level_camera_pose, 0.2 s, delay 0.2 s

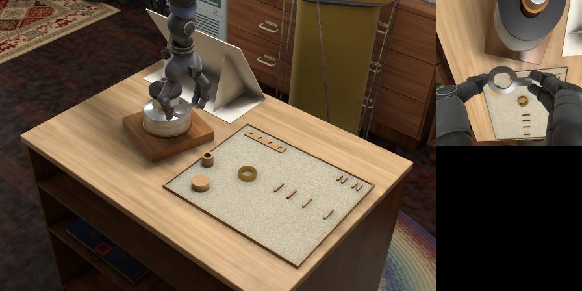R -95 985 1423, -1 100 -1, 76 1 65, 82, tips 0 -53 176, 15 51 178, -15 51 178. Base. Camera 1175, 0 62 78, 100 0 0
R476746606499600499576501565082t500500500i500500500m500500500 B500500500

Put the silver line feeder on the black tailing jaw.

R468733625499600501582500557067t500521497i500483498m500482498
